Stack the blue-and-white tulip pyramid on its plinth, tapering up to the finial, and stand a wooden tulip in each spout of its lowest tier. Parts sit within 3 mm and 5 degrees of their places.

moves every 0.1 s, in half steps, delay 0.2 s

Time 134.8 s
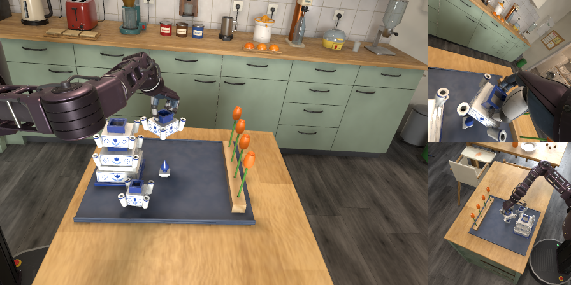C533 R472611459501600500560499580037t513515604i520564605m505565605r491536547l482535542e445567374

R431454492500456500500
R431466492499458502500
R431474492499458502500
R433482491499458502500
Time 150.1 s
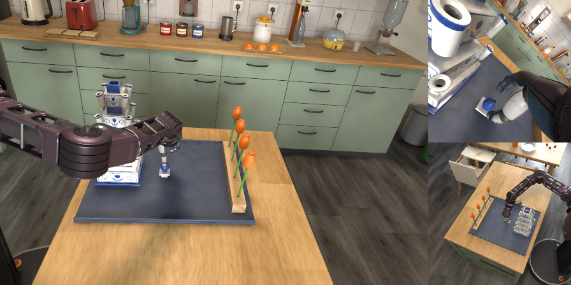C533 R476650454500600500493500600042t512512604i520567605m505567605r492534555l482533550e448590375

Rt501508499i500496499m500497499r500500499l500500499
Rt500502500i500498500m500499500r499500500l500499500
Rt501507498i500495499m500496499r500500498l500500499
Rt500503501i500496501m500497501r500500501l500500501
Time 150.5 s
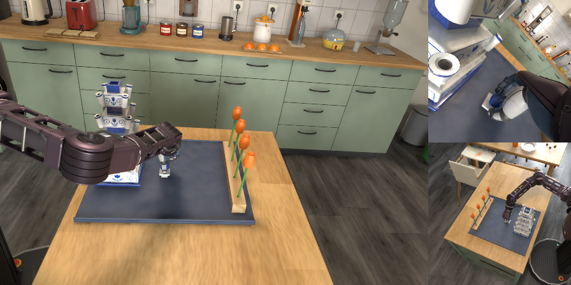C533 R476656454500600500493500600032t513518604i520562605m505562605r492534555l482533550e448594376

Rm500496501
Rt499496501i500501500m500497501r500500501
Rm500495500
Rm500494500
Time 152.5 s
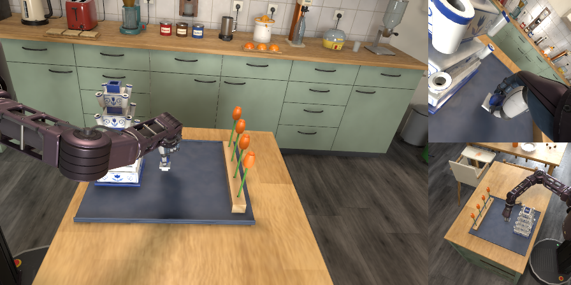C533 R476649454500600500493500600021t513522604i519556604m505555605r492534549l482534544e448591375

R493476502e501482498
R482436502
R471402502500498500500i500497500m500492497r499501499
R468392501i500496499
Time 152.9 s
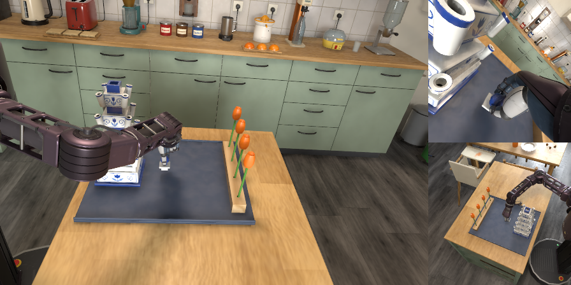C533 R475648454500600500493500600021t512522604i519556604m505555605r492534548l482535543e448590375

R468388501t500513496i500495499m500491496
R470390502499500502500t500515496i499494499m500490496r500501499e491450488
R469388504t500516496e492448493
R469390504e492450497
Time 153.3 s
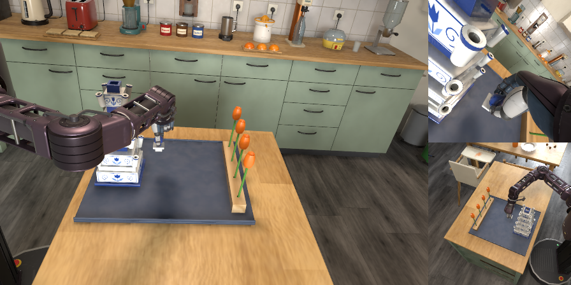C533 R470628454500600500493500600021t512522604i520556605m505555605r491535547l482535543e446581371

R470392502t500513497i500496499m500491497e492456499
R470392502t500515496i500495498m500490496e491454501
R469392504501498503500t501516495e492454505
R469398504
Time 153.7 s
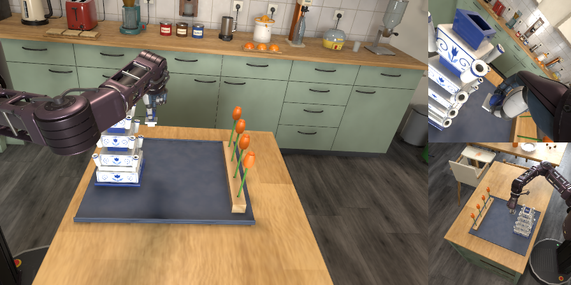C533 R464606454500600500493500600021t512522604i520556605m505555605r492536547l482535543e445571370

R465404502t501514496i499496499
R454412503499500502500t500512497i499497500m500491497
R439422504t500510498i499498500m500492497e480450497
R427438503501500503500i499497499e476450491
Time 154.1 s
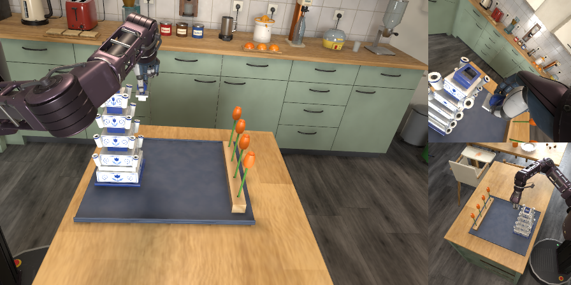C533 R458586454499600501492499600020t512522604i520556604m505555605r492536547l482535543e443562371

R427464501501500503500e479468488
R440494502t501512497e488490487
R461510503499498502500t501514496i500496499m499491496
R480512503t501516495i500495499m499490496
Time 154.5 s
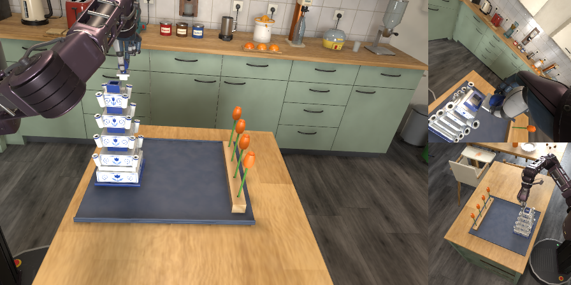C533 R446574454498600501492499600021t512522605i520556605m506555605r492536547l482535543e439554370

Rt501511497i500497499m499492497
hold
R499500502
hold
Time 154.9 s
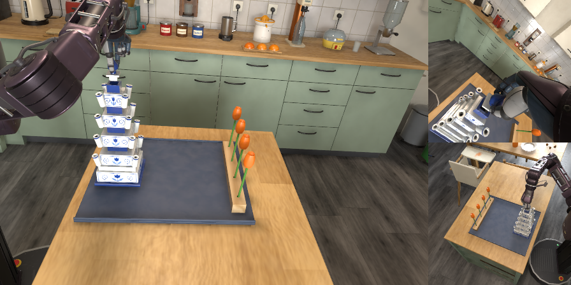C533 R441575454497600501491499600021t512522604i520556605m505555605r492536547l482535543e438554369

hold
R497502501502506501500
R497506501502510501500
R497512501
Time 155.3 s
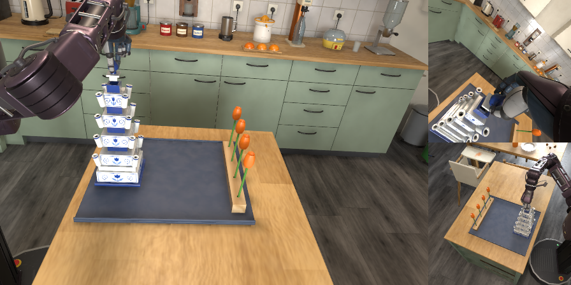C533 R441576454497600501492499600021t513522604i520556604m505555605r492536547l482535543e439554369

R497518501500504500500
R499522502
R499522502
R497516501
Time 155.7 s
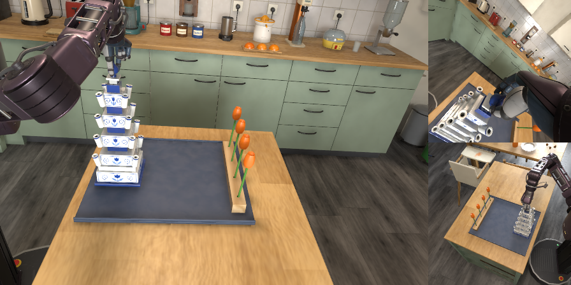C533 R441578454496600502497498600021t513522604i520556604m505555605r492536547l482535543e438555368

R497508503
hold
hold
R499502502t500513497
Rt500514496i499495499m500491496
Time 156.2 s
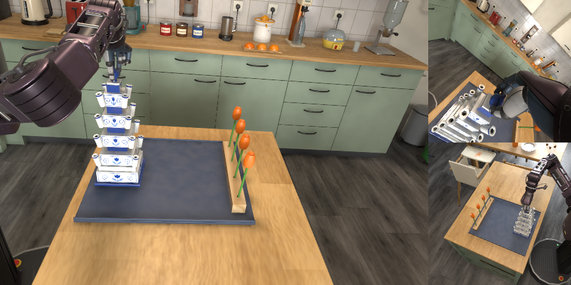C533 R441581454496600502497498600021t512522604i520556604m505555605r492536547l482535543e439556367

Rt500516495m500490496
Rt500508498i499497499m500495498
R497500501t500499500i500501500m500500501
Rt500498500i500503500m500502500
Rt500496500i501504500m500504500
R499500502t500494500i500507500m500509499r500500501l500500501
Rt500494500i500505501m500508500r500497503l500499503
Rt500496500m500505500r500498505l500499502
R497496501t500499500r500499503l500499504
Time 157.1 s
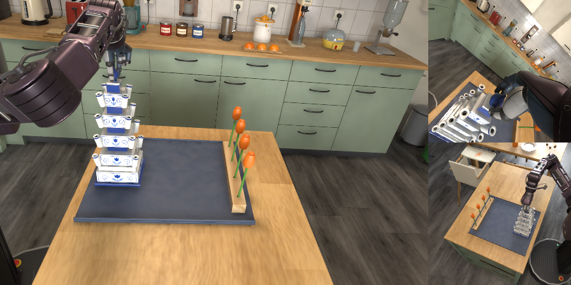C533 R441581454496600502497498600030t512518604i520560604m505559605r492536547l482535543e438557367

R497482501i500501500r500500502
R499468502r500501503
R499458502l500500501
R501458503t500495500i500505500m501504500r500501503l500500501
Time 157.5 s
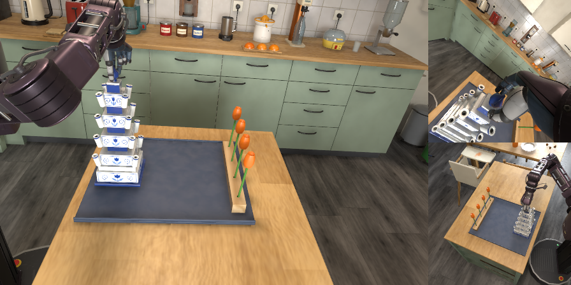C533 R441580454496600502497498600037t512514604i520563605m505564605r492534551l482534547e438556367

R519466500499506497500r500500502e494482506
R541480498499512496500l501500501e494486504
R565502496498520493500r500499501
R580524495499524491500
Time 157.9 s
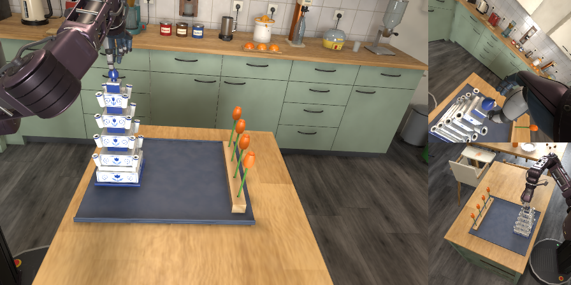C533 R442572454497600502498498600043t512511604i520568605m505567605r492535555l481534549e438553369

R591540495500528489500
R598546495500530489500l500499501
R602546494498532489500
R604548495498532487500e511512510
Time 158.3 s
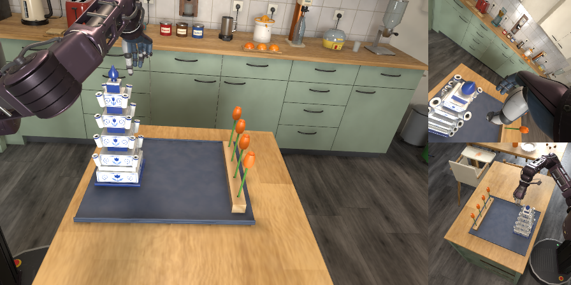C533 R457576453502600501513498599046t512510604i520569605m506568605r492534556l482533549e439554369

R601548496498532487500
R599546496498532487500
R600546494498532487500
R604546495498532487500
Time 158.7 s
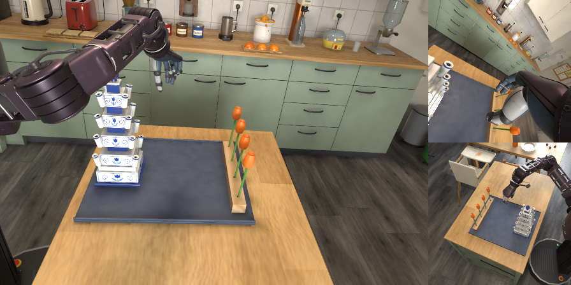C533 R478585452509600499533498594046t512510604i520569605m506568605r492534556l482533550e441557371

R604546495498532487500e520512533
R601546496498530487500e521512537
R602546494498532487500e522516544
R599546496500532487500e523522549
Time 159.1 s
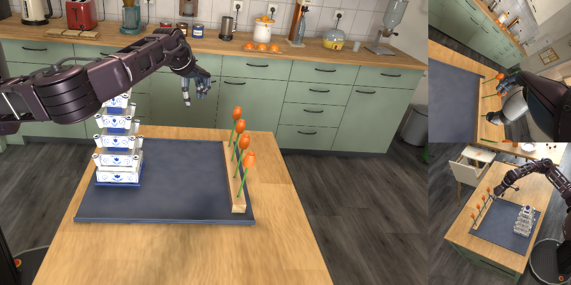C533 R499594451516599495552496585046t512510604i520569605m506568605r492534556l482533550e445560377

R598544495500530487500e521524552
R592542497500528487500
R576544496500522489500
R557546495499516491500
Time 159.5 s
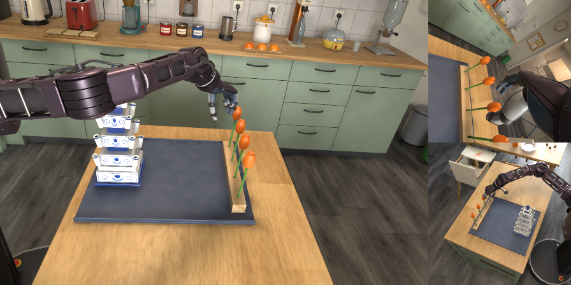C533 R519603449521597491569492572046t512510604i520569605m506568605r492534556l482533550e449564387

R531532496499510496500
R513516500
hold
hold
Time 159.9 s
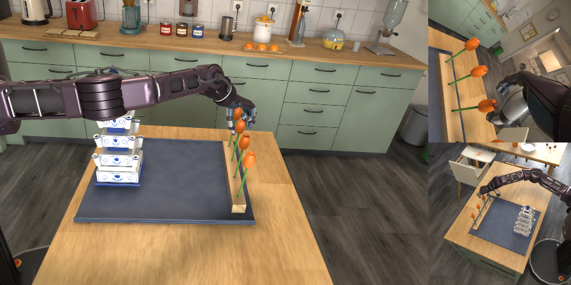C533 R532612448524596488576489564046t512510604i520569605m506568605r492534556l482533550e452570396

hold
hold
R501520498499500497500
R506542496t500505500i500495500m500495500
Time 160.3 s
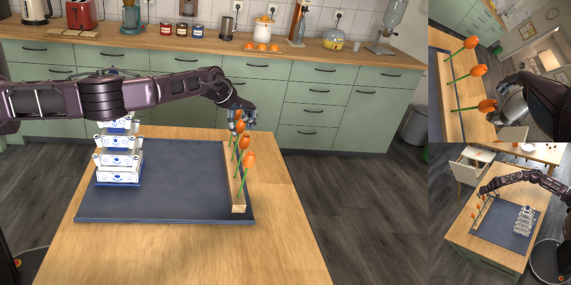C533 R532612448525596488577488563046t512510604i520569605m506568605r492534556l482533550e452570396

R508550495501500498500
R508540496t500505500i500495500
R503524497i500499500
Rt501508499i499497499m499497499r500500498l500501499
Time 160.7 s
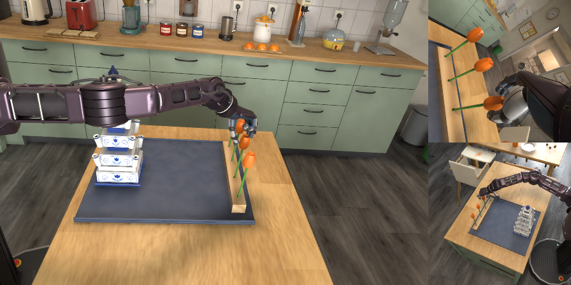C533 R534620447526596488576488563038t512513604i520565605m506564605r492534556l482533550e453574396

R497500501t500502500i500499500m500499500r500500499l501500500
Rt501506499i500496499m500496499r500500498l500500499
Rt500503501i500496501m500496501r500500501l500500501
hold
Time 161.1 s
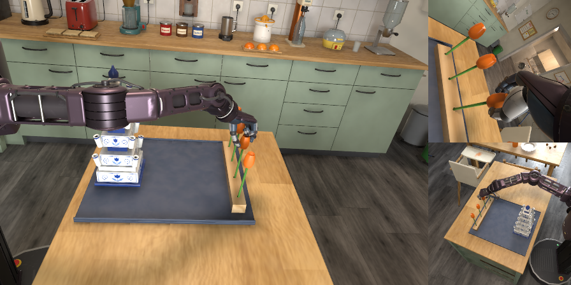C533 R535622447526596488576487563031t513518604i520562605m505562605r492534555l482533550e453576396

Rt500498501i500497501m500501501
Rt500498500i500494500
Rt500504499i500498499m500497499
Rt501512498i500497499m500494499r500500499l500500499
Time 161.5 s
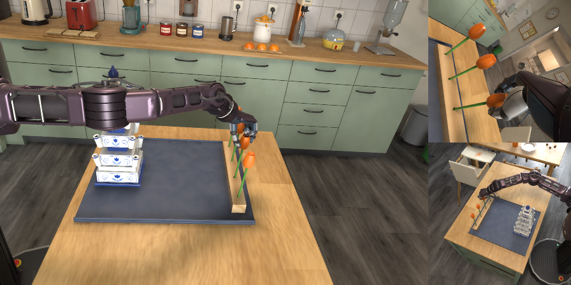C533 R535622447526596488576487563029t513518605i520559606m505560606r492534556l482533550e453576397

Rt501513497m500494498r500500497l501500498
R497496501t501510498m500496499
R497488501t501510498i499496499m500495498l501500498
R497476501t501511498i499494499m500494498r500500498l500500498
